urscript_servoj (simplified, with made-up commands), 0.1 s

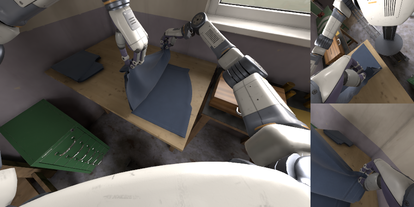R joints 80 27 -59 44 105 -58 -49, 780 -174 134, 21 29 -93, 57 74 36, 0, tips 21 48 121, 24 63 126, 4 59 125, -12 54 122, -28 55 109. L joints 109 21 -78 89 121 -98 -51, 453 31 261, 22 29 -93, 56 74 36, 0, tips 18 -49 120, 16 -62 126, 4 -54 124, -12 -52 122, -27 -53 110. Torso joints 547. Base. Head -9 54. Camera 123 -11 469, 58 -9 -81, -15 -99 0
right: servoj([1.3982, 0.4676, -1.0266, 0.7614, 1.8316, -1.0171, -0.8492])
right: rq_move(255)
right: set_thumb([0.021, 0.048, 0.121])
right: set_index([0.024, 0.063, 0.126])
right: set_middle([0.004, 0.059, 0.125])
right: set_ring([-0.012, 0.054, 0.122])
right: set_little([-0.028, 0.055, 0.109])
left: servoj([1.9024, 0.3640, -1.3678, 1.5617, 2.1142, -1.7125, -0.8863])
left: rq_move(255)
left: set_thumb([0.018, -0.049, 0.120])
left: set_index([0.016, -0.062, 0.126])
left: set_middle([0.004, -0.054, 0.124])
left: set_ring([-0.012, -0.052, 0.122])
left: set_little([-0.027, -0.053, 0.110])
set_torso([0.547])
set_base([0.000, 0.000, 0.0000])
set_head([-0.1511, 0.9395])

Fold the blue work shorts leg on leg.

right: servoj([1.4131, 0.4352, -1.0322, 0.7228, 1.8180, -1.0128, -0.8435])
right: set_thumb([0.020, 0.073, 0.106])
right: set_index([0.020, 0.039, 0.116])
right: set_middle([0.004, 0.049, 0.121])
left: servoj([1.8829, 0.4072, -1.3522, 1.5347, 2.1151, -1.7369, -0.9437])
left: set_thumb([0.020, -0.074, 0.105])
left: set_index([0.020, -0.037, 0.116])
left: set_middle([0.005, -0.046, 0.120])
set_head([-0.1484, 0.9404])
